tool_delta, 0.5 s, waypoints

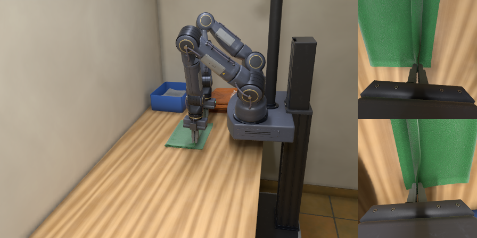R 112 764 1662, -1 100 0, -95 -1 31, 3. L 40 764 1412, -5 100 1, 95 5 -32, 4. Base. Camera 809, -2 41 91, 100 5 0

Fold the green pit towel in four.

R500495508500500500502 L500506509500500500496 B500500500
